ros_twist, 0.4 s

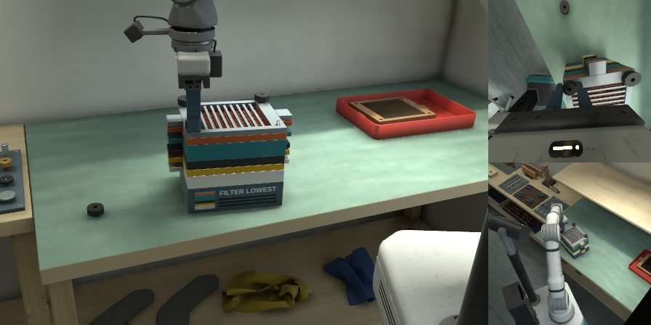R 271 510 972, 0 0 -100, 99 14 -1, 26. Camera -539 426 1302, 90 0 -45, 1 -100 3

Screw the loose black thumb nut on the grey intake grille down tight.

twist: {linear: {x: 0.000, y: 0.000, z: 0.000}, angular: {x: 0.00, y: 0.00, z: 0.01}}
gripper: {position: 0.042}
